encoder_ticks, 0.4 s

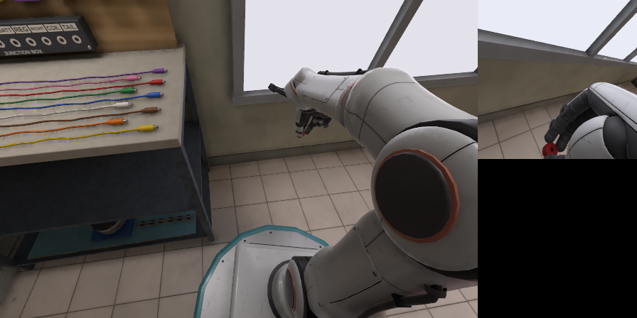R joints -4 -1 119 -55 48 60, 594 -46 562, 3 -2 -100, 75 -66 3, 15, tips 20 45 178, 34 82 178, 9 80 179, -14 61 79, -31 60 72. Torso joints 28. Base. Head 5 52. Camera 16 163 1088, 61 5 -79, 9 -100 0
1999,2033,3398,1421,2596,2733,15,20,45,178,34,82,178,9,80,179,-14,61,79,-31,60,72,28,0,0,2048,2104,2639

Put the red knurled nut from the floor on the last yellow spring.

1998,1988,3370,1455,2666,2635,0,22,62,173,32,74,175,8,73,176,-14,61,79,-31,60,72,28,0,0,2048,2103,2639
